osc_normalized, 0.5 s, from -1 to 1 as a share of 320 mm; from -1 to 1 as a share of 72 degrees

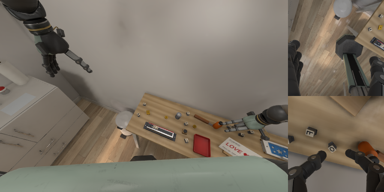R 321 -641 100, 7 -3 -100, 5 100 -3, 36, tips 0 -28 145, 23 102 129, 0 26 147, -23 101 131. L 488 298 465, 0 0 -100, 0 -100 0, 126, tips 0 76 145, 23 -74 147, 0 -74 147, -23 -74 147. Base. Camera 128 -5 728, 61 -3 -79, -4 -100 0

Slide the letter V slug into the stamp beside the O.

[-0.034, -0.389, -0.055, 0.005, -0.029, -0.214, 0.43, 0.000, 0.000, 0.000, 0.000, 0.000, 0.000, 0.000, 0.000, 0.000, 0.000, 0.000, 0.000, 0.000, 0.000, 0.000, 0.000, 0.000, 0.000, -1.00, 0.000, 0.000, 0.000, 0.000, 0.000, 0.000, 0.000, 0.000, 0.000, 0.000, 0.000, 0.000, 0.000, 0.000, 0.000]
